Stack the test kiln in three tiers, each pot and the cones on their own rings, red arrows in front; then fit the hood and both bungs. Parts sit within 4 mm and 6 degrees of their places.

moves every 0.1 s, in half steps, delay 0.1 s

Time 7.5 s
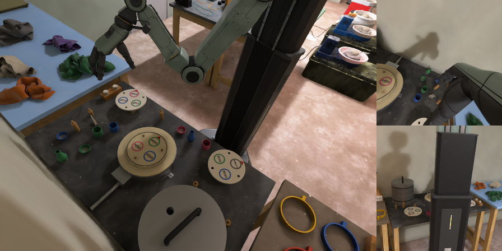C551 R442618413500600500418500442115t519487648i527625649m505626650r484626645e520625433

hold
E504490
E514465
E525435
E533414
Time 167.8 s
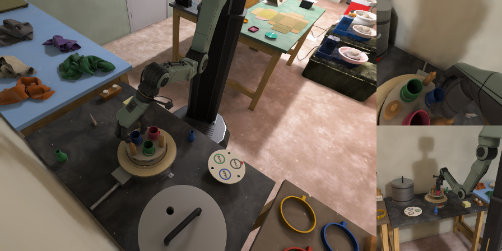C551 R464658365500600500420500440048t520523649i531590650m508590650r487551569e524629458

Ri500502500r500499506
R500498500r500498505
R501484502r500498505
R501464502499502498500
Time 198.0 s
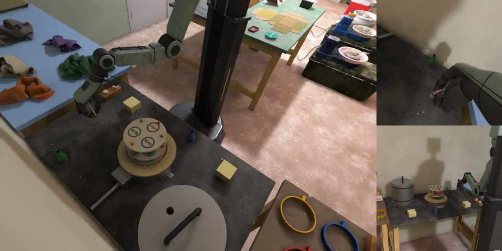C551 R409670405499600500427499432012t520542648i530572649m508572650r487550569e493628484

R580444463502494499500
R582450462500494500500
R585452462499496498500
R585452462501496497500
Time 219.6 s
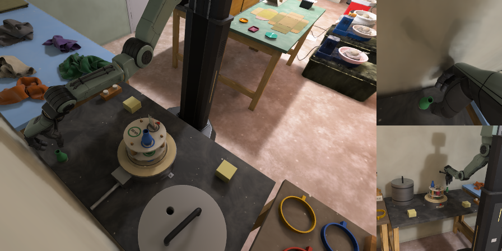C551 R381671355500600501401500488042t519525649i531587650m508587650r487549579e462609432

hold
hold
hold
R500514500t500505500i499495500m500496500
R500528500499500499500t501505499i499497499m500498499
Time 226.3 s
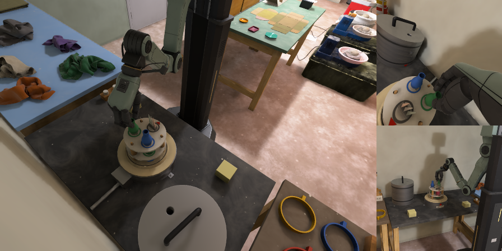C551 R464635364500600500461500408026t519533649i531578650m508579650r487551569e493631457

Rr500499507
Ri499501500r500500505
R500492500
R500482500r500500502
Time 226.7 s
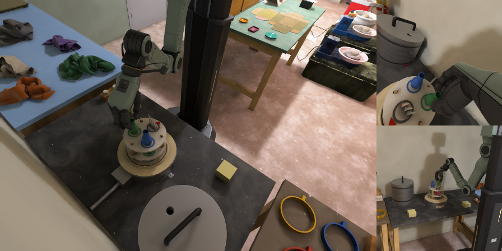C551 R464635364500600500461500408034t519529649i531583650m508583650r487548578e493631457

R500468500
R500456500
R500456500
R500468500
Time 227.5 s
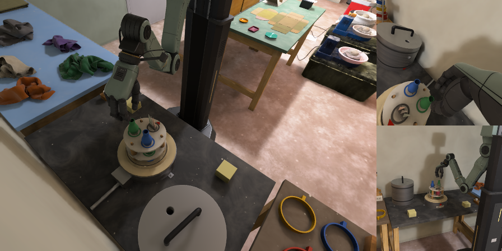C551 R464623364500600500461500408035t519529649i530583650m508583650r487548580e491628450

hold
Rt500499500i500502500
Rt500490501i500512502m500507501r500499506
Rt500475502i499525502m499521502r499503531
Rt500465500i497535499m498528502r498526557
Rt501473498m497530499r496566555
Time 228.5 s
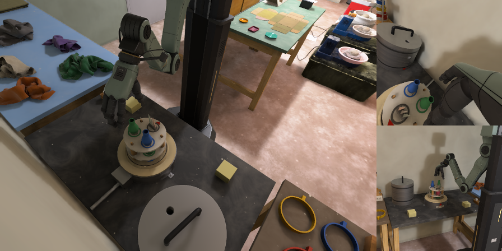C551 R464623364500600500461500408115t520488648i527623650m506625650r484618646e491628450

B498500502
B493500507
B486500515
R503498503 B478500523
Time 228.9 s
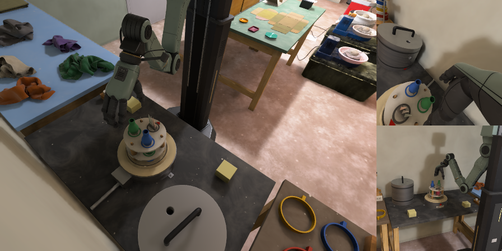C551 R467624365500600500462500407115t519487647i527623650m506626650r484627646e494628451

R505498503 B471499531
B465499538
B459499543
B454498549
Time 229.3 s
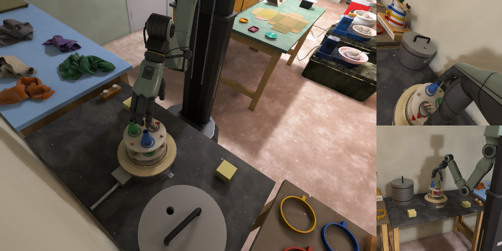C551 R492624371500600500472500404115t519487647i527623650m505626650r484627646e510628461

B450498555
R504498502 B447497558
B444497562
R500498500500498500500 B442496564
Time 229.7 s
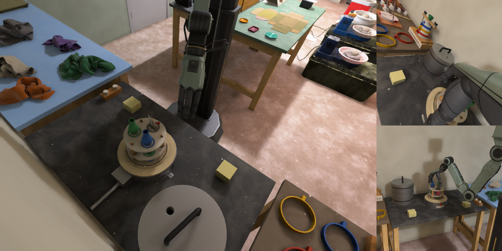C551 R531624386500600500490500401115t519487647i527623650m505626650r484627646e533628478

R498498501 B441496564
B441496563
B442497562
B444497560
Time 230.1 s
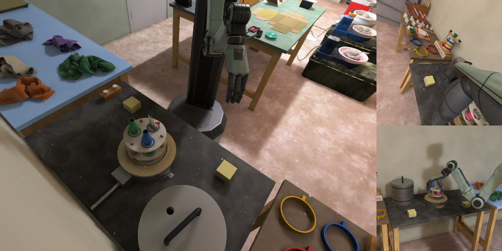C551 R571623412500600500511500401115t519487647i527623650m505626650r484627646e554628503

B447497558
B451497554
B455498548
B461498541
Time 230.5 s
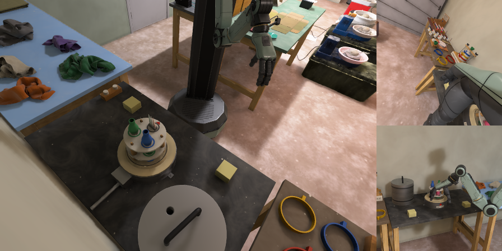C551 R601623441500600500528500404115t519487647i527623650m505626650r484627646e568628526

R496502498 B467498536
B474499529
B480499520
R498500496 B487499514
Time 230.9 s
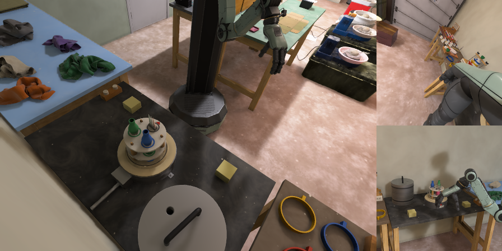C551 R615623461500600500538500407115t519487647i527623650m505626650r484627646e574628541

R498500496
B503499503
B510499504
B516499507
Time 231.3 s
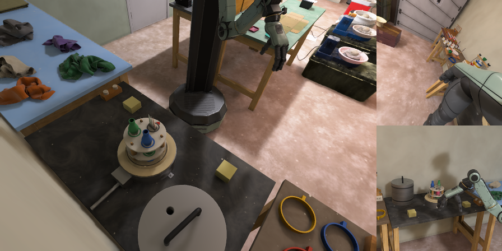C551 R616623463500600500539500408115t519487647i527623650m505626650r484627646e574628540

R500502498 B522500510
R500500498500502500500 B528500513
R500500498 B534500513
R500502498 B540500514
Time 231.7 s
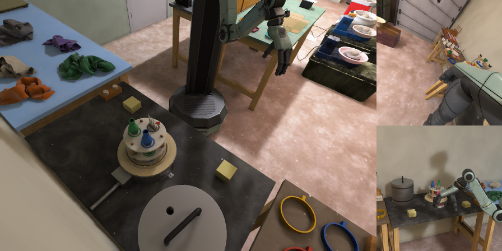C551 R619623453500600500539500408115t519487647i527623650m505626650r484627646e575628528

B545501515
B549501516
B553501515
B557501516
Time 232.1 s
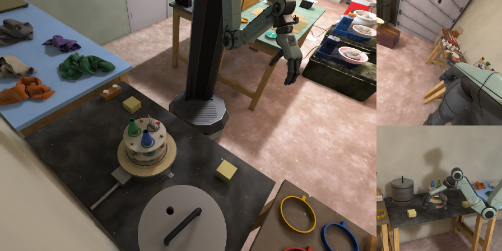C551 R625624434500600500543500410115t519487647i527623650m505626650r484627646e579628508

B559501516
B561502516
B562502516
B563502514
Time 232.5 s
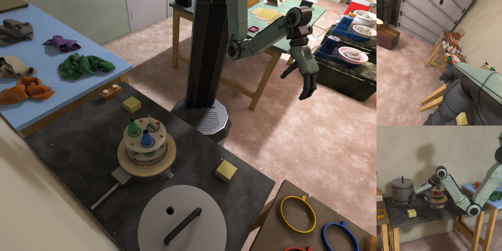C551 R634624411500600500547500412115t519487647i527623650m505626650r484627646e585628482

B563502513
B562502513
B560501512
B558501511
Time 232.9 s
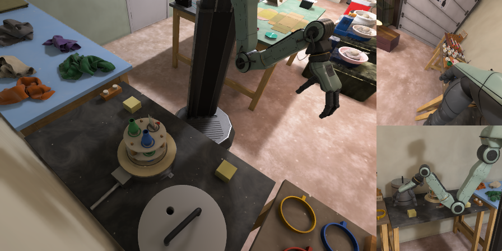C551 R644624386500600500551500414115t519487647i527623650m505626650r484627646e591628455

B554501511
B550501510
B546501509
B542501508
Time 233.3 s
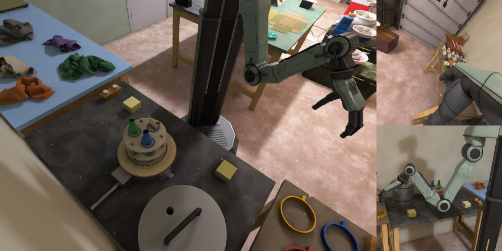C551 R653624366500600500554500416115t519487647i527623650m505626650r484627646e598628434

B537501507
B531501506
B525501504
B518501502
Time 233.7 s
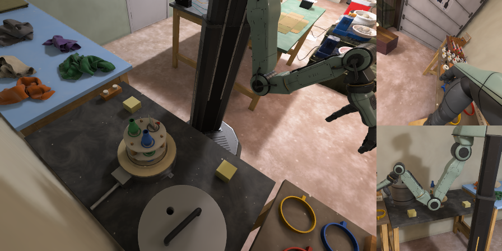C551 R659624353500600500556500417115t519487647i527623650m505626650r484627646e602628420

B512501501
hold
hold
hold
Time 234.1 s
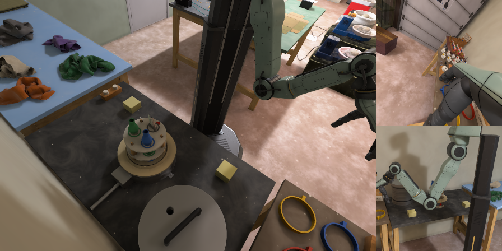C551 R660624349500600500556500417115t519487647i527623650m505626650r484627646e603628417

hold
hold
hold
hold
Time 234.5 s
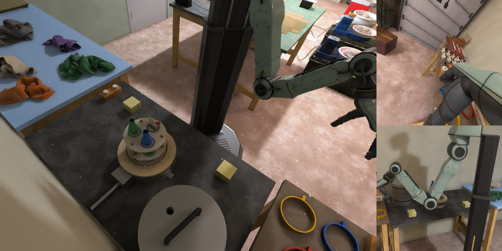C551 R660624349500600500556500417115t519487647i527623650m505626650r484627646e603628418

hold
B500500500
E495500
E476500
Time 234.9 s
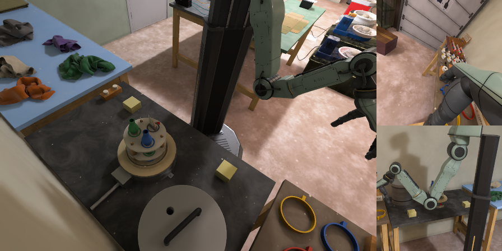C551 R660624349500600500556500417115t519487647i527623650m505626650r484627646e603628418

E448500
E415500
E386500
E364500
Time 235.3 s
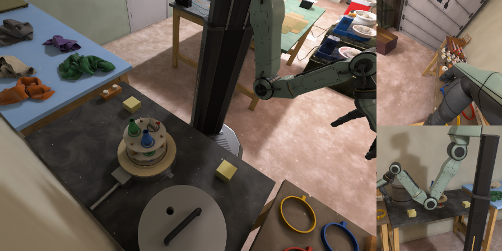C551 R660624349500600500556500417115t519487647i527623650m505626650r484627646e603628418

E352500
E350500
E359500
E377500
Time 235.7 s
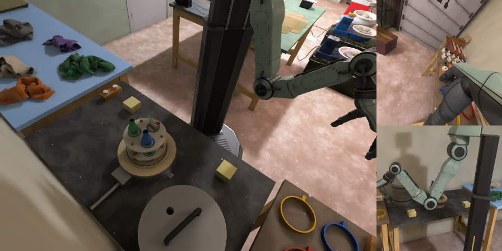C551 R660624349500600500556500417115t519487647i527623650m505626650r484627646e603628418

E404500
E438500
hold
hold
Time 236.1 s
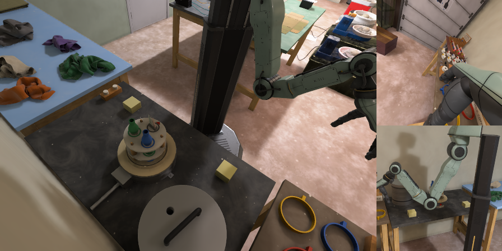C551 R660624349500600500556500417115t519487647i527623650m505626650r484627646e603628418

hold
hold
hold
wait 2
R495488497t500507501i500498500m500498500r500498500
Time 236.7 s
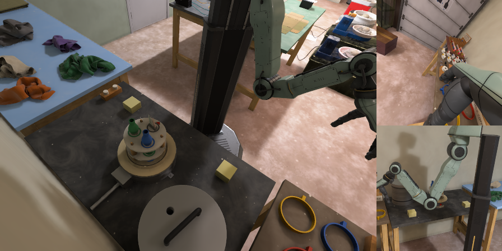C551 R660624349500600500556500417115t519487647i527623650m505626650r484627646e603628418

R483478493498500499500t500510501i500495500m500494500r500494500
R464482483496498498500t500512501i500493500m500491500r500491500
R444492474497498496500t500511501i500494499m500490500r500490500
R423496465496498495500t500511500m500490500r500490500
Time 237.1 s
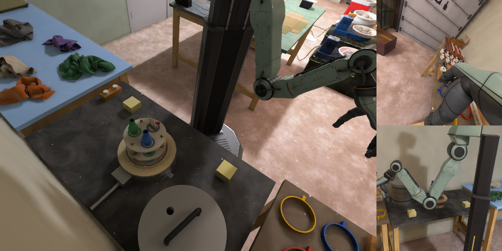C551 R655620346501600498557498418098t520499649i527614652m506618650r484619646e600628415

R411496459492496493500t500511500i501495499m500490500r500490500
R406496459492496493500t500511500i501493500m500490500r500490500
R405496458494498494500t500511500i500491500m500489500r500490500
R407494457493498496500t500509500i500490500m500489500r500489500
